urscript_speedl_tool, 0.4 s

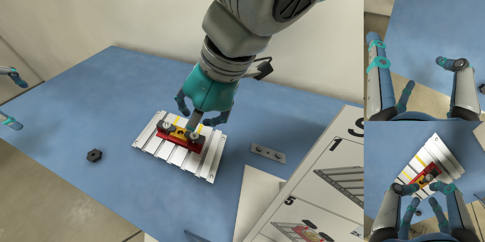R 32 213 178, -14 98 16, -42 9 -90, 29, tips 0 -21 123, 22 0 123, 0 21 123, -21 0 123. L -407 195 237, -16 87 47, 83 -14 54, 61, tips 0 37 123, 92 0 112, 0 -37 123, -96 0 109. Base. Head -6 52. Camera 352, 0 79 61, 100 0 0

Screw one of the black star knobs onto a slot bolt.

speedl(in_tool([-0.002, 0.000, -0.009, 0.02, -0.06, 0.00]), a=5) # right
rq_move(195) # right
set_thumb([0.000, 0.000, 0.000]) # right
set_index([0.000, 0.000, 0.000]) # right
set_middle([0.000, 0.000, 0.000]) # right
set_ring([0.000, 0.000, 0.000]) # right
speedl(in_tool([0.000, 0.000, 0.000, 0.00, 0.00, 0.00]), a=5) # left
rq_move(130) # left
set_thumb([0.000, 0.000, 0.000]) # left
set_index([0.000, 0.000, 0.000]) # left
set_middle([0.000, 0.000, 0.000]) # left
set_ring([0.000, 0.000, 0.000]) # left
set_base([0.000, 0.000, 0.000])
set_head([0.00, 0.00])
